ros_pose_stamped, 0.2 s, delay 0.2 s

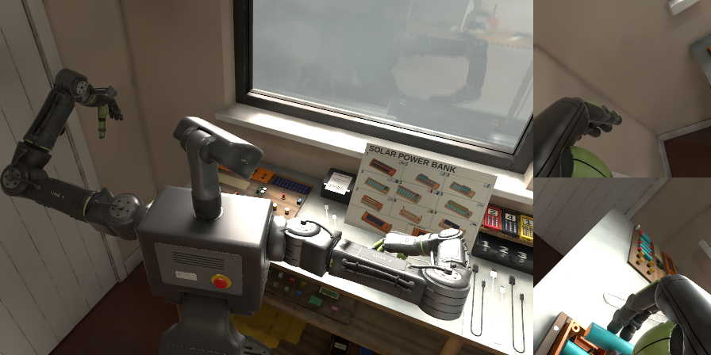R 232 -470 71, 16 26 -95, 25 92 29, 13, tips 15 32 124, 24 59 126, 7 60 125, -11 42 56, -22 42 51. L 399 445 338, 0 0 -100, -100 0 0, 96, tips 15 12 123, 21 -106 124, 4 -106 125, -13 -107 122, -28 -104 102. Base. Camera -607 -230 1006, 78 12 -62, 17 -98 3
right_pose: {position: {x: 0.2316, y: -0.4696, z: 0.0708}, orientation: {x: 0.135, y: 0.979, z: 0.139, w: 0.060}}
right_gripper: {position: 0.0126}
right_thumb: {thumb_x: 0.0149, thumb_y: 0.0321, thumb_z: 0.1243}
right_index: {index_x: 0.0237, index_y: 0.0592, index_z: 0.1260}
right_middle: {middle_x: 0.0066, middle_y: 0.0603, middle_z: 0.1250}
right_ring: {ring_x: -0.0106, ring_y: 0.0425, ring_z: 0.0559}
right_little: {little_x: -0.0220, little_y: 0.0416, little_z: 0.0512}
left_pose: {position: {x: 0.3993, y: 0.4450, z: 0.3381}, orientation: {x: 0.707, y: -0.707, z: 0.000, w: 0.000}}
left_gripper: {position: 0.0960}
left_thumb: {thumb_x: 0.0151, thumb_y: 0.0120, thumb_z: 0.1231}
left_index: {index_x: 0.0211, index_y: -0.1056, index_z: 0.1242}
left_middle: {middle_x: 0.0040, middle_y: -0.1062, middle_z: 0.1253}
left_ring: {ring_x: -0.0125, ring_y: -0.1069, ring_z: 0.1215}
left_little: {little_x: -0.0281, little_y: -0.1044, little_z: 0.1022}
base: {forward: 0.0000, left: 0.0000, turn_left: 0.000}

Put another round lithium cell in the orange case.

right_pose: {position: {x: 0.2213, y: -0.4933, z: 0.0524}, orientation: {x: 0.134, y: 0.980, z: 0.137, w: 0.059}}
right_gripper: {position: 0.0000}
right_thumb: {thumb_x: 0.0162, thumb_y: 0.0462, thumb_z: 0.1199}
right_index: {index_x: 0.0229, index_y: 0.0507, index_z: 0.1230}
right_middle: {middle_x: 0.0061, middle_y: 0.0544, middle_z: 0.1224}
right_ring: {ring_x: -0.0108, ring_y: 0.0427, ring_z: 0.0555}
right_little: {little_x: -0.0213, little_y: 0.0408, little_z: 0.0520}
left_pose: {position: {x: 0.3995, y: 0.4446, z: 0.3383}, orientation: {x: 0.707, y: -0.707, z: 0.000, w: 0.000}}
base: {forward: 0.0000, left: -0.0002, turn_left: 0.000}
